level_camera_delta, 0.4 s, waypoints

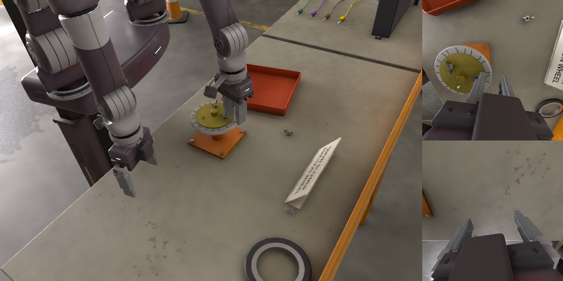R -225 635 557, 0 100 0, -40 0 -91, 94. L 9 624 743, 0 100 0, 64 0 -76, 34. Base. Camera 750, -6 69 72, 100 9 0

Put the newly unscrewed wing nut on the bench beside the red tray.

R500500500 L487499525500500500500 B500500500
